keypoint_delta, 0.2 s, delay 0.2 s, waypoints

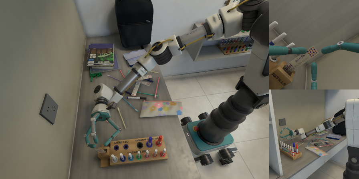R -153 544 133, 10 -6 -99, -90 -44 -6, 39, tips 0 -26 168, 23 13 167, -22 13 168. Base. Camera 697, -2 79 61, 100 3 0

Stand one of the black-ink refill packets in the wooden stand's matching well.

R502490552504502500496498500t500499500i500500500m500500499 B500500500
